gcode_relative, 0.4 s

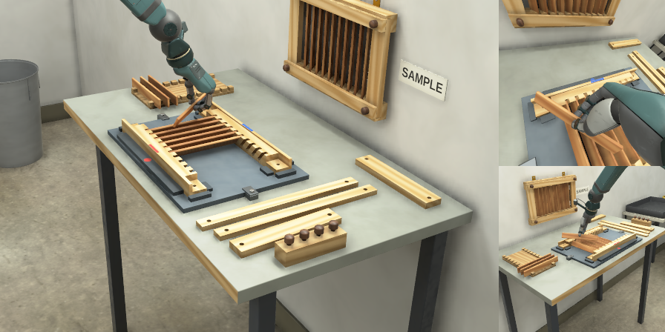R 696 -31 81, 4 49 -87, 59 -72 -38, 3, tips 15 39 124, 21 56 125, 4 56 125. Base. Camera -55 -1528 763, 46 76 -46, 86 -51 1

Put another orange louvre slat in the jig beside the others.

G91 G1 X-25.4 Y-110.8 Z0.5 A3.9 B6.1 C-21.7 S0.0
